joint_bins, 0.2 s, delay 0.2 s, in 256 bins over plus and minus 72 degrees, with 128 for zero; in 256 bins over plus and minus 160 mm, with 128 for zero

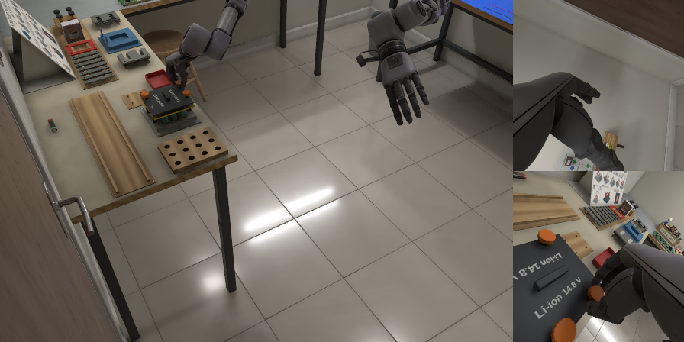R joints -20 6 92 -28 -89 119, 217 -413 901, -1 0 -100, -39 -92 0, 23, tips 15 27 125, 22 66 125, 5 65 126, -12 42 56, -28 40 51. L joints -10 20 122 159 57 -169, 480 333 1119, 34 53 -78, -92 2 -39, 96, tips 15 12 123, 26 -105 124, 5 -106 125, -16 -106 122, -40 -102 103. Torso joints 698. Base. Camera 1427 305 1778, -68 -25 -69, -32 95 -2

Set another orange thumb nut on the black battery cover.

117 134 132 128 157 102 69 128 128 128 128 127 128 128 128 128 128 128 128 128 128 128 128 128 128 128 128 128 255 128 128 128 128 128 128 128 128 128 128 128 128 128 128 128 128 128 128 128
